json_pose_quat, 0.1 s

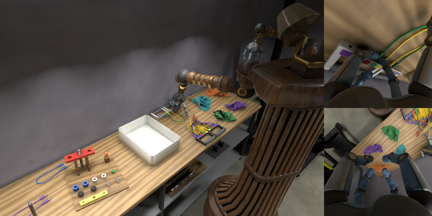R 569 -155 525, 0 0 -100, 81 58 0, 44, tips 0 -32 178, 31 0 179, 0 31 178, -32 0 179. L 732 426 21, -15 30 -94, -87 -49 -2, 163, tips 0 148 155, 12 1 175, 0 -34 132, -14 3 177. Base. Camera -901 1088 1170, 80 -26 -54, -28 -96 5
{"right": {"position": [0.569, -0.155, 0.525], "rotation": [0.000, 0.458, 0.889, 0.002], "gripper": 0.044, "thumb": [0.000, -0.032, 0.178], "index": [0.031, 0.000, 0.179], "middle": [0.000, 0.031, 0.178], "ring": [-0.032, 0.000, 0.179]}, "left": {"position": [0.732, 0.426, 0.021], "rotation": [0.094, -0.853, 0.494, 0.140], "gripper": 0.163, "thumb": [0.000, 0.148, 0.155], "index": [0.012, 0.001, 0.175], "middle": [0.000, -0.034, 0.132], "ring": [-0.014, 0.003, 0.177]}, "base": [0.000, 0.000, 0.000]}

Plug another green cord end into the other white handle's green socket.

{"left": {"position": [0.732, 0.427, 0.020], "index": [0.020, 0.001, 0.175], "middle": [0.000, -0.034, 0.133], "ring": [-0.022, 0.003, 0.177]}}
